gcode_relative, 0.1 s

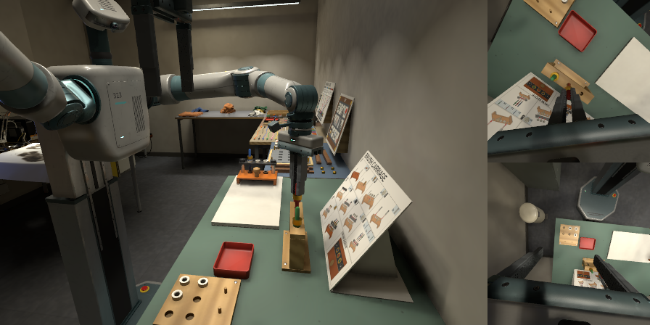R 463 -348 512, 0 0 -100, 0 100 0, 128. L 695 -87 209, 0 0 -100, -73 68 0, 11. Base. Camera 698 -831 528, -20 93 -30, 98 20 -3

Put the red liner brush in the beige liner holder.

T2 G91 G1 X0.2 Y0.2 Z-9.5 A0.0 B0.0 C0.0 S0.0
